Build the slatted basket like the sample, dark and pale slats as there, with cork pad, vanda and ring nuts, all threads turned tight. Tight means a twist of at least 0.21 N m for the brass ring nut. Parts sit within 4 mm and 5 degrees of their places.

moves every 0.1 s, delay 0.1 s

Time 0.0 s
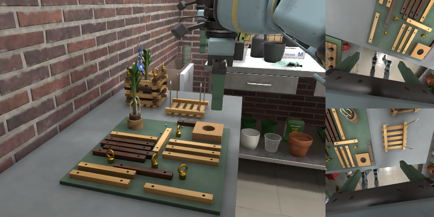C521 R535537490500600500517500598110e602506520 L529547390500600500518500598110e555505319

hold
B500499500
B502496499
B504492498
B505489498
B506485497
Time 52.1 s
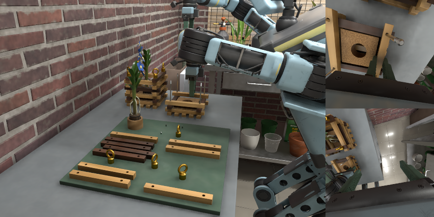C521 R531537594500600500529500596110e601506616 L533594536500600500528500596017e525529460

hold
hold
L500500500
L500498500
L499488499
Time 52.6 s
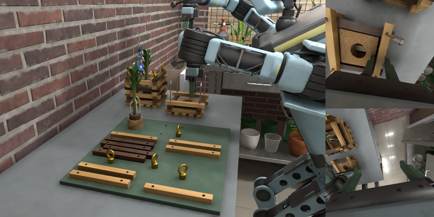C521 R531537594500600500529500596110e601506616 L533595536500600500529500596029e525529460

L497478496
L489478478
L481482459
L477486447e491492446
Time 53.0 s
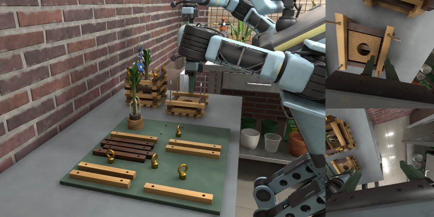C521 R531537595500600499529500596110e601506616 L531588532500600500529500596029e525526455

L478491442e495492443
L483494439
L489497438
L495499437500499500500
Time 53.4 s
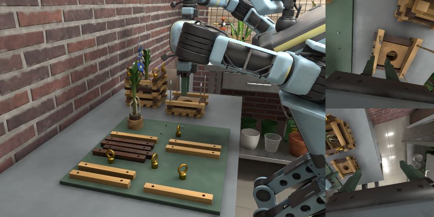C521 R531538594501600500529500596110e601507616 L522583507500600500529500596029e522523430

L499501437e512505437
L501502436e518504439
L501502436e523507440
L501503437e528510441
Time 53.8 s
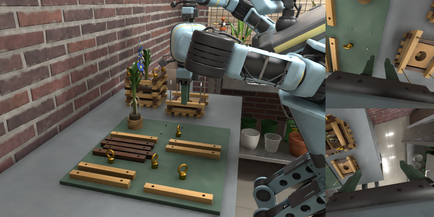C521 R531537594500600500529500596110e601506616 L521583479500600501528499596029e527525402

L501502436
L502502436
L502502436
L501503439
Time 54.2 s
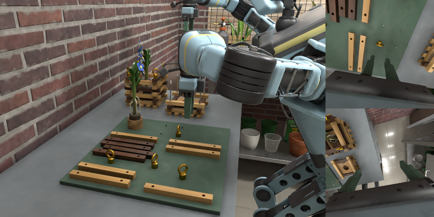C521 R531537594500600500529500596110e601506616 L521584451500600501528499596029e542531376

L501505445
L501511462
L500516482
L499512494
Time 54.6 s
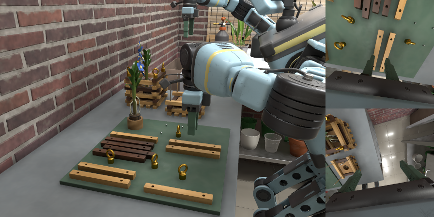C521 R531537594500600500529500596110e601506616 L522587429499600501528499596029e559540361

hold
hold
hold
L500512500
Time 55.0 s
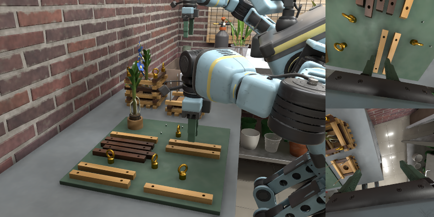C521 R531537594500600500529500596110e601506616 L522590427500600500528500596029e560541360

L500524500
L501526499
L500522499
L500512500
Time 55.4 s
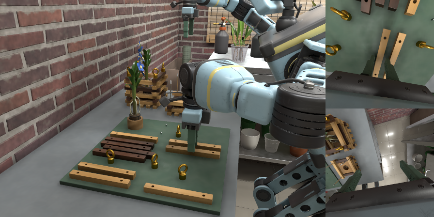C521 R531537594500600500529500596110e601506616 L522598427500600500528500596029e561543360

L500504500
hold
L500500500500499499471
hold
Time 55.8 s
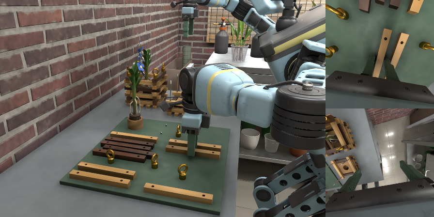C521 R531537594500600500529500596110e601506616 L522601427500600500528500596029e561544360

L500500500500500500500
hold
hold
hold
L500489500
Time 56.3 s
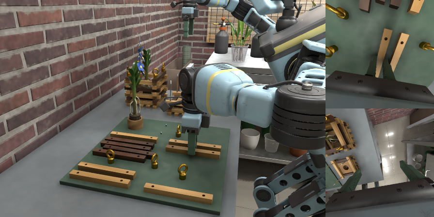C521 R531537594500600500529500596110e601506616 L522601427500600500527500596017e560543360

Re500500500 L500478503500499500500e498491502
L502470516500493500500
L503466530499486500500
L504467542499480500500
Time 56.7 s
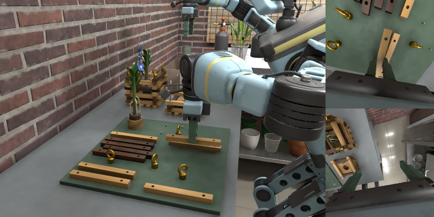C521 R531537594500600500529500596110e601506616 L523591431500600500520500598017e558540361

L505469549500477500500
L506470552501476500500e466472538
L506471551501475500500e470471541
L505471551501475500500e474469545
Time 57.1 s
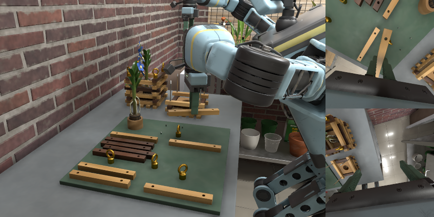C521 R531537594500600500529500596110e601506616 L525579450500600499491501600017e543530375

L505471552500475500500e478469546
L506471552500475500500e483469547
L507473552501475500500e488471548
L510477553501474501500e491474550
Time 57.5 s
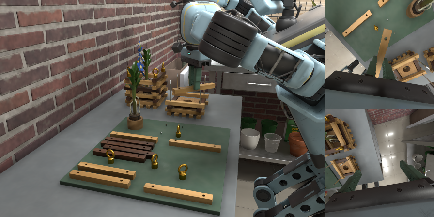C521 R531537594500600500529500596110e601506616 L527565475500600499450501587017e533516396

L514484554500472501500e495475552
L519492554500471500500e494486554
L522500553501472500500e495493552
L525508548501474500500
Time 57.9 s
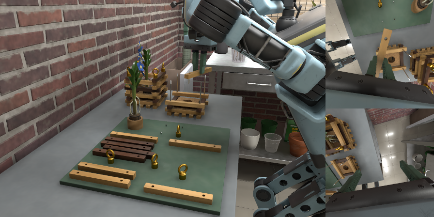C521 R531537594500600500529500596110e601506616 L533559496500600499422501563017e530506419

L525513542501476500500
L520513531501482500500
L514510519501489500500
L506505508500494500500
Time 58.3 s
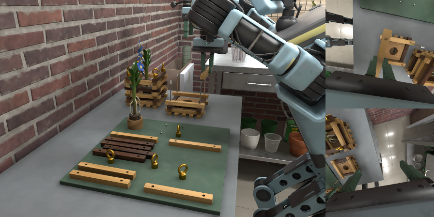C521 R531537594500600500529500596110e601506616 L544564515500600500405500531017e531503438

L502502502500498500500
L500500500
hold
hold
L495503501
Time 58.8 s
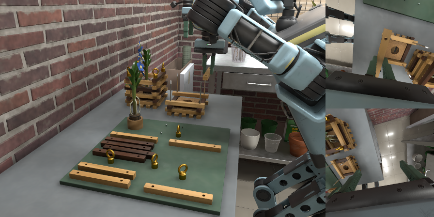C521 R531537594500600500529500596110e601506616 L545565517500600500404500528017e531503441

L491505502
L490506503
L491506503
L495507502
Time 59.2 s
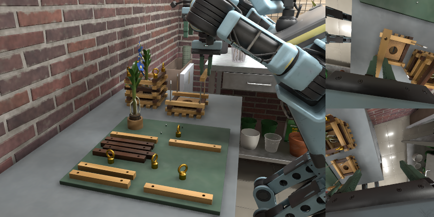C521 R531537594500600500529500596110e601506616 L542566517500600500404500528017e530505441

L499507500
L500505499
L500502499
hold
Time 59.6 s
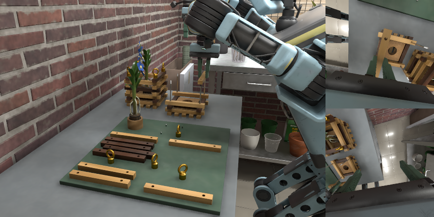C521 R531537594500600500529500596110e601506616 L541569518500600500404500528017e529506442

L501501501
L501502502
L500502502
L498502501
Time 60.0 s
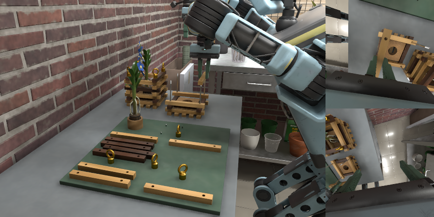C521 R531537594500600500529500596110e601506616 L541570518500600500404500528017e529507442

L498502499
L499502499
L501502499
hold
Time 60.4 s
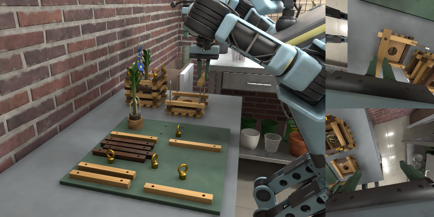C521 R531537594500600500529500596110e601506616 L541571518500600500404500528017e529507442

hold
L500500500
hold
L500502500
L500512500e499502502
L500524500e497507503
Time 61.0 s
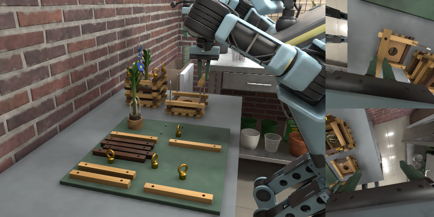C521 R531537594500600500529500596110e601506616 L541572518500600500404500528017e529507442

L500533500e494514505
L500538500e493516505
L500532500
L500523500
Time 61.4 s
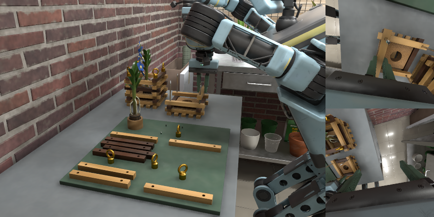C521 R531537594500600500529500596110e601506616 L541584518500600500404500528017e527512444

L500511500
L500503500
hold
hold
L500503500500500500512
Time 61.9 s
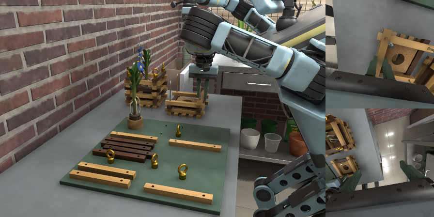C521 R531537594500600500529500596110e601506616 L541590518500600500404500528017e526515445

hold
hold
hold
L500493499
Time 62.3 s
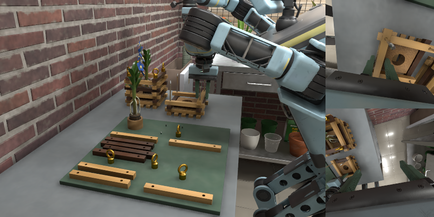C521 R531537594500600500529500596110e601506616 L541591518500600500404500528029e526515445

L500482499
L498469492500506500500
L496459479500515500500
L493454467500523500500
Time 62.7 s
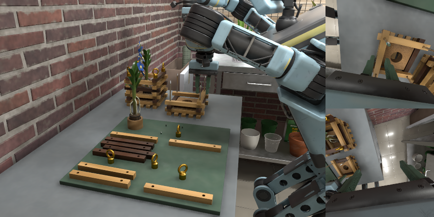C521 R531537594500600500529500596110e601506616 L541586517500600500404500529029e527512442

L492455459500528500500e506488455
L491465452499532500500e506495449
L490480445499534500500e505507444
L488497440499533499497e505518440
